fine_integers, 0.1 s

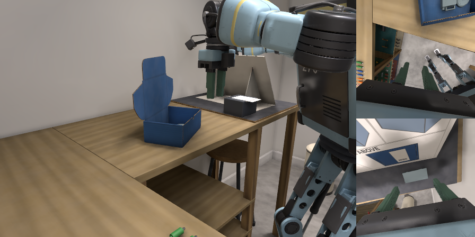R 142 -799 91, 0 0 -100, 61 -79 0, 88. L 462 100 207, 1 1 -100, -75 -66 -2, 34. Base. Camera 636 821 359, -9 -95 -30, -100 9 0
14156,-79886,9062,29705,10178,20,8815,46229,10019,20739,-28494,12918,-162,3440,0,0,0

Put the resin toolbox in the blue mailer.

14265,-79796,7762,29749,10049,20,10615,46236,10021,20734,-28495,12917,-160,3440,1,-3,0
